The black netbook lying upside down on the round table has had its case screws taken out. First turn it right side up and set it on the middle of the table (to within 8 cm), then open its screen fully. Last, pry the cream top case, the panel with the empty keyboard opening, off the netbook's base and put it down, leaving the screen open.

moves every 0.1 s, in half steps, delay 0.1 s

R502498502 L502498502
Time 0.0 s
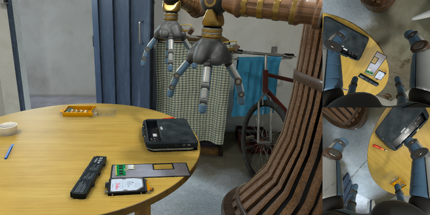C518 R510552568497600497400497497195t500390679i609500679m500609679r391500679e568491658 L537561473497600505598504480195t500610679i610500679m500390679r390500679e632493424

Rt500509504i495500502m500495502r505500502
Rt500544512i477502509m500477509r523501509
Rt500582508i450504512m499450512r550502512
Rt500606487i441504509m499441509r559503509
Rt500588472i446503502m499446502r554503502
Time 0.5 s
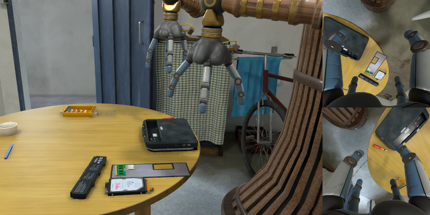C518 R510552568497600497400497497102t500455691i576503690m500576690r424501690e568491658 L536561473497600505598504480195t500610679i610500679m500390679r390500679e632493424

Ri469502499m500469499r531502499
Rt500518488i491501499m500491500r509501499
Rt500506496i499500499m500499499r501500499
Rt500495503i494498490m500494490r506498490
Rt500487509i491496469m501490469r509497469
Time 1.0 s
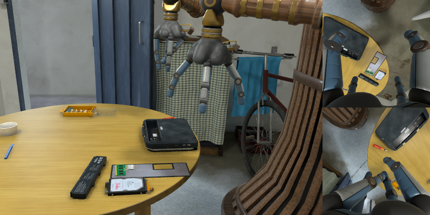C518 R510552568498600497400497497000t500525663i537505690m499537690r463504690e568491658 L536561473497600505598504480195t500610679i610500679m500390679r390500679e632493424

Rt500482512i498496449m501498449r502497449
Ri506497456m501501457r494498456
Rt500490506i505499476m500503474r495499476
Rt500492504i506499496m500504490r494500496
Ri503500497m500504495r497500497
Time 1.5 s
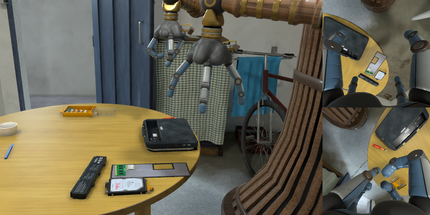C518 R510552568497600497400497497007t500505676i531500635m500531637r469500634e568491658 L536561473497600505598504480195t500610679i610500679m500390679r390500679e632493424

hold
Ri501500497r499500497 Lt500491504i495500502m500505502r505500502
Lt500455512i483498507m500517507r517499507
Lt500417508i445496512m499555512r555498512
Lt500394487i434496509m499566509r566497509
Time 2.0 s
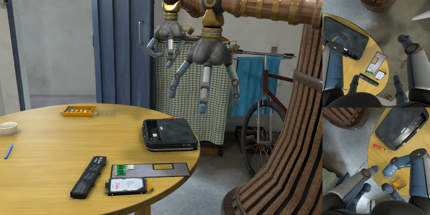C518 R510552568498600497400497497015t500500679i534500632m500534632r466500632e568491658 L536561473497600505598504480159t500580689i599499684m500401684r401499684e632493424

Lt500412472i439497502m499561502r561497502
Lt500451476i468498498m500533498r533498498
Li492499499m500508499r508499499
Lt500494495i500500499m500499499r499500499
Lt500505503i496502490m500504491r504502491
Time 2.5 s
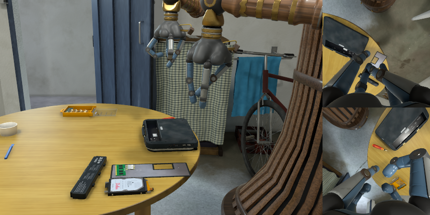C518 R510552568498600497400497497015t500500679i534500632m500534632r466500632e568491658 L536561473497600505598504480000t500476664i535495690m499465690r465496690e632493424

Lt500511508i493504470m501507470r509503470
Lt500516511i501504450m501501450r501503451
Lt500520512i508503457m501497456r493502458
Lm501505467r489501475
Lt500510505m500495493r495500491
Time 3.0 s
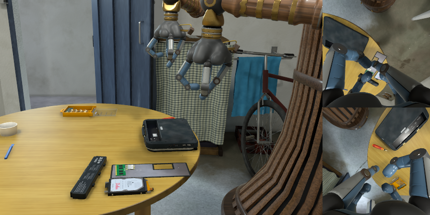C518 R510552568498600497400497497015t500500679i534500632m500534632r466500632e568491658 L536561473497600505598504480005t500495676i530500637m500470639r471500638e632493424

Lt500503501i503500497m500496496r496500496
hold
R504494500498496502500 L502492502500502502500m500499497
R506488501498490504500 L500484502502506504500
R508478501495484508500 L498472504505510507500
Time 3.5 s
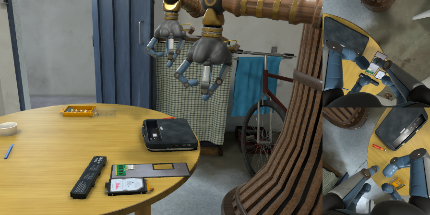C518 R510551568497600496400496495015t500500679i534500632m500534632r466500632e568491658 L536560473496600505597505478015t500500678i535500632m500466632r466500632e632493424

R510472499493480509500 L497464506507512509500
R512464497491474511500 L495456506507516511500
R512458497489468513500 L493448505509520513500
R515454495489464513500 L491440505510524515500
R515450495486462515500e504476543 L489436507512524515500
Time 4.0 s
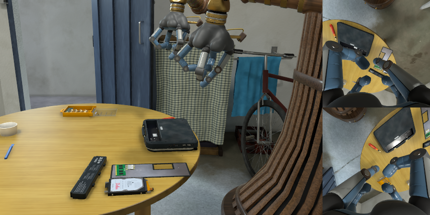C518 R513542566488598487405485471015t500500679i534500632m500534632r466500632e570489665 L534548474488598513592516464015t500500678i535500632m500466632r466500632e635489419

R515448495486460515500 L489434507512524515500
R515448495486460517500 L489434507512526515500
R517450496486460517500 L489436507512526515500
R515450495486460515500 L489436507512524515500
R513452495487462513500 L491440505512522515500
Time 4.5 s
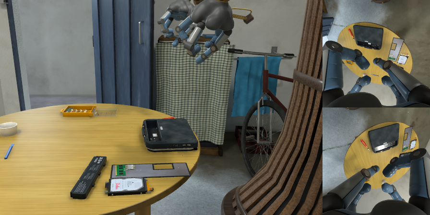C518 R516527563481593469427466441015t500500679i534500632m500534632r466500632e573483677 L530530476479593529577534446015t500500678i535500632m500466632r466500632e638483414

R512458497489468513500 L491448505511520513500
R510466499491474511500 L493456505509516511500
R508472499491478507500 L495464506507514509500
R506480499493484505500 L498474504505510507500
R504486498495488506500 L498482502506506505500
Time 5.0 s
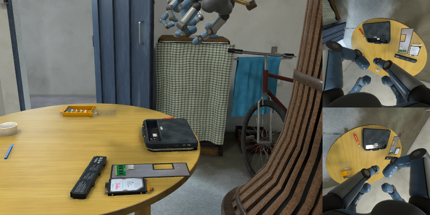C518 R519517562482588456449453428015t500500679i534500632m500534632r466500632e575478685 L528518478475588540563546438015t500500678i535500632m500466632r466500632e639480410

R504490500 L500490502504504504500
hold
L504498502
hold
hold
hold
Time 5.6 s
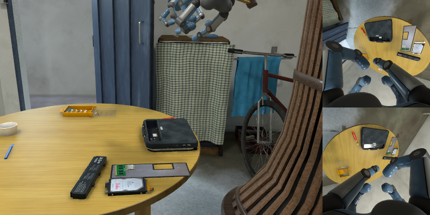C518 R519516561482587454453451427015t500500679i534500632m500534632r466500632e575477686 L527516478474587542560549437015t500500678i535500632m500466632r466500632e640480410

hold
R504498502 L504498502
hold
R504498502
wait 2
R502500502
R502504502 L504502502
R504512502e496506504 L504510502e492510497
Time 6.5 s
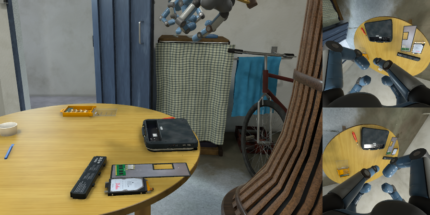C518 R519516562482587454453451427015t500500679i534500632m500534632r466500632e576477686 L527516478474587542560549437015t500500678i535500632m500466632r466500632e640480410

R504520502e494518503 L502520502e492522497
R502528502e496530500 L502528502e492532499
R502536500e498536498 L502536500e494538499
R502544500e500542498 L502544500e496542502
R502550502e502546498 L502548502e498544504
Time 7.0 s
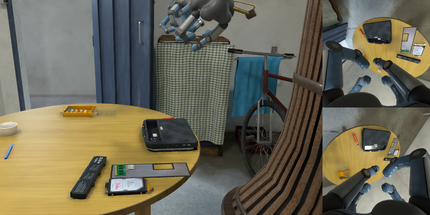C518 R519523562482587454453452427015t500500679i534500632m500534632r466500632e575483686 L528523478474587542561549437015t500500678i535500632m500466632r466500632e640487410

R504546502e502544498 L504546502e496544502
R504544502e500542498 L504542502e494544501
R502540502e498540498 L502540500e494542499
R502540502e498540498 L502538500e494540499
R502540500e498540498 L502540502e494540499
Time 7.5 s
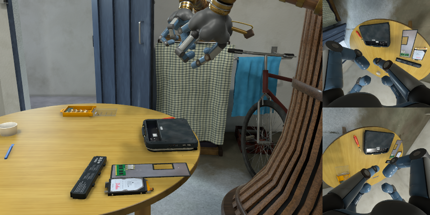C518 R519537562482587454453451427015t500500679i534500632m500534632r466500632e576495686 L528537478474587542560549437015t500500678i535500632m500466632r466500632e640499411

R502538500e496540498 L502538502e492540499
R502538502e498540500 L502538502e492542499
R502540502e498542500 L502540502e494542501
R502542502e500542498 L502542502e496542502
R502540502e498540498 L502538500e494540499
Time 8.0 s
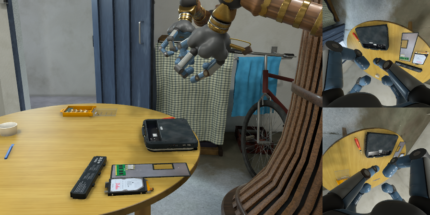C518 R519548562482587454453451427015t500500679i534500632m500534632r466500632e576507686 L528548478474587542560549437015t500500678i535500632m500466632r466500632e640510411

R502540502e498540500 L502538500e494540499
R504538500e498540500 L504538502e494540499
R502538500e498540498 L504540502e494542501
R502540502e498540498 L502540500e494542501
R502542502e500542500 L502540500e494542499
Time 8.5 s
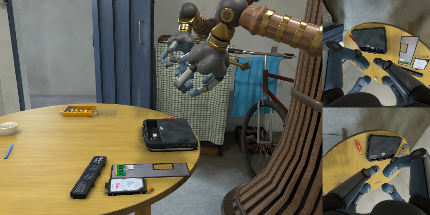C518 R519560562482587454453451427015t500500679i534500632m500534632r466500632e576518686 L528560478474587542560549437015t500500678i535500632m500466632r466500632e640522411

R502540502e498542500 L502538502e492542499
R502540502e498542498 L502540502e494542499
R502540500e498542498 L502540502e494542499
R502542500e498542498 L502542500e494542501
R502538502e498540500 L502538500e494540499
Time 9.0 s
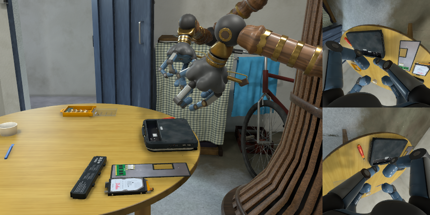C518 R519572562482587454453451427015t500500679i534500632m500534632r466500632e576530686 L528572478474587542560549437015t500500678i535500632m500466632r466500632e640534411

R502540502e498540500 L502538502e494540499
R502540502e498540500 L502538502e494542499
R502534500e496540500 L502534502e492540499
R502524500e494534499 L502524500e492534497
R502516502e496522500 L502516500e492522497
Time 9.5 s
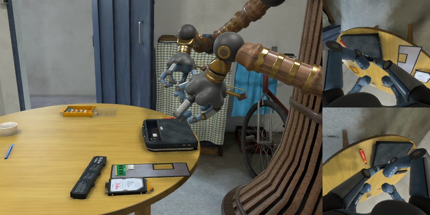C518 R519582562482587454453451427015t500500679i534500632m500534632r466500632e575542686 L528582478474587542561549437015t500500678i535500632m500466632r466500632e640545410

R502508502 L504508502e494510499
Le496502502
hold
hold
hold
R502502500 L500502502
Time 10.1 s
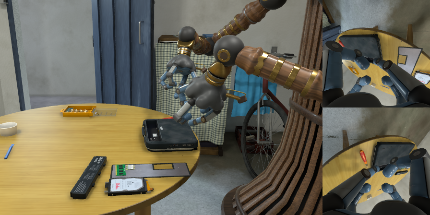C518 R519584562482587454453451427015t500500679i534500632m500534632r466500632e575545686 L528584478474587542561549437015t500500678i535500632m500466632r466500632e640548410

R502514496500498500500 L500514504500500498500
R503530490500498498500 L501530506
R502546484 L501546510500500498500
R502556480500500498500 L499556514500500498500
R502560478498500496500 L498562516500498496500
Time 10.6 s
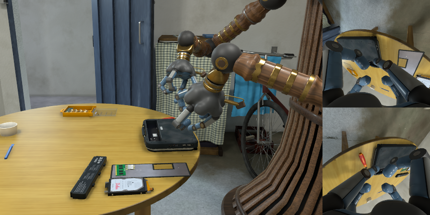C518 R519591559484587454453452426015t500500679i534500632m500534632r466500632e576547684 L527591479475587542561548437015t500500678i535500632m500466632r466500632e640550412

R502562478 L499560514
R502552482500500500500 L499550514
R504540484 L501538514498500498500
R503522486500500500500 L501524514
R505510486 L500510516
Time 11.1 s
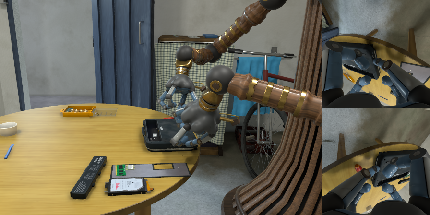C518 R519606553486587454452453426015t500500679i534500632m500534632r466500632e577554678 L527606483477588542563546438015t500500678i535500632m500466632r466500632e640556417

R503504486 L500502516500500502500
R504502482 L500500518t500499500
L502502518
L502502518
Rt500504498 Lt500496498
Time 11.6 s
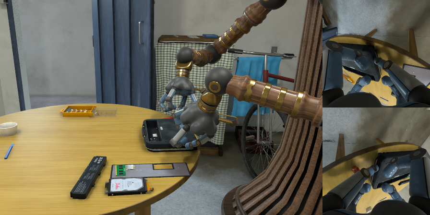C518 R519607552486588454452454426018t500497680i534500632m500534632r466500632e576554676 L526607485477588541563546437017t500503680i535500632m500466632r466500632e639556418

hold
R505500486t500505497 L502500516t500495498
R504484484497500506500 L498484516502502504500t500494497
R499466486497500512500t500507496 L494464516501500510500
R493448487495508514500t500509496e498498500 L489448513502492516500
R487438491492516515500t500510495 L485440512504484519500t500489494
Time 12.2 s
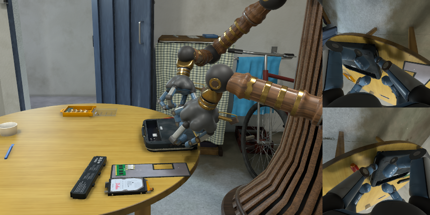C518 R519604551482587455454452426022t500492682i534500632m500534632r466500632e576554676 L525604485474588541562548437021t500507682i535500632m500466632r466500632e639556417

R483440490490524515500t500513493 L479440512506476517500
R477446488489528513500t500514493 L475444511509472515500t500487493
R469448487487528513500t500516491 L467448513510472515500t500485492
R461446484486528515500t500517491 L457446512510474517500t500484491
R450442481487524513500t500517490 L442442512510478515500t500484491
